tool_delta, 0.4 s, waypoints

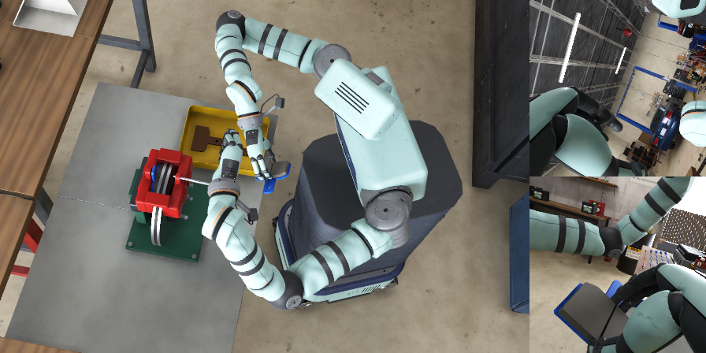R 109 1321 660, 49 80 -35, -25 -25 -93, 40, tips 13 12 105, 17 64 105, 4 65 106. L -4 1112 613, -21 57 79, -26 75 -61, 26, tips 12 -13 105, 12 -66 105, 5 -37 62. Base. Camera 1628, 6 90 43, 100 -7 0

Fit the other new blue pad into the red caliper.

R545507417483543491485t502528493i499482496m500490497 L545506499511506497501t500500500i500500500m500500500 B500500500
